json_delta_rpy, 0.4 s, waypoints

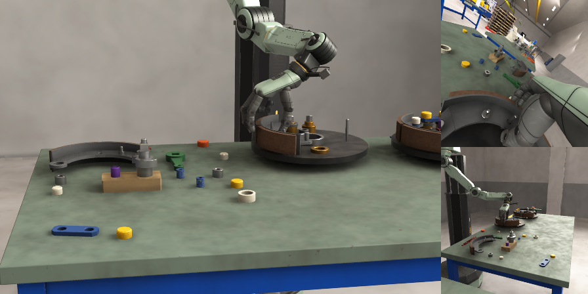R 164 612 908, 14 -2 -99, 96 -23 14, 69, tips 19 12 148, 31 100 150, 8 100 150, -13 48 80. Base. Camera 1012 2274 1349, -38 -89 -26, -92 39 0

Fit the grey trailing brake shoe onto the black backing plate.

{"arm": {"position": {"x": 41.8, "y": -11.6, "z": 53.4}, "rotation": {"roll": 0.1, "pitch": 0.6, "yaw": 8.3}, "grip": 0.61, "thumb": {"thumb_x": 0.1, "thumb_y": -0.8, "thumb_z": 0.0}, "index": {"index_x": 0.0, "index_y": 0.6, "index_z": 0.0}, "middle": {"middle_x": 0.0, "middle_y": 0.7, "middle_z": 0.0}, "ring": {"ring_x": 0.0, "ring_y": 0.0, "ring_z": 0.1}}}
